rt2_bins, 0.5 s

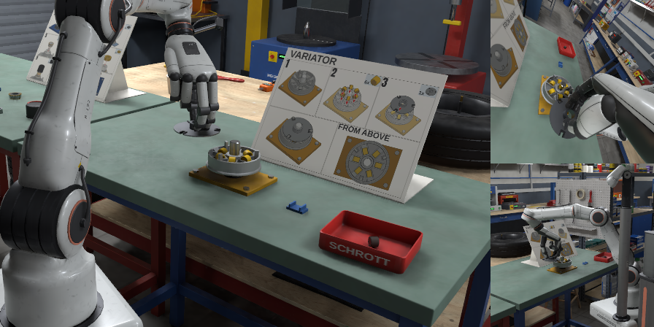R 495 267 979, 0 2 -100, -17 -99 -2, 25, tips 22 44 176, 34 89 178, 9 92 178, -14 59 81, -31 58 73. Base. Camera -171 -873 1376, 54 76 -36, 83 -56 6

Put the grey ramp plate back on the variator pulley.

0 154 58 133 128 127 126 235 128 128 128 128 128 128 128 128 128 128 130 127 127 129 128 128 128 128
